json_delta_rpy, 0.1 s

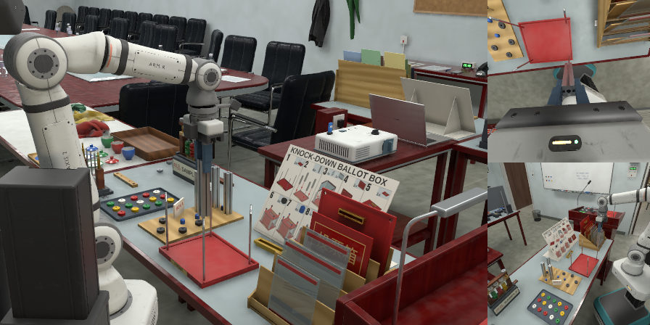R 241 -232 332, 0 0 -100, -79 -61 0, 22. Base. Camera -964 -350 755, 95 2 -32, 2 -100 2

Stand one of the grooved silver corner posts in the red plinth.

{"arm": {"position": {"x": 0.3, "y": -0.3, "z": -2.2}, "grip": 0.00}}
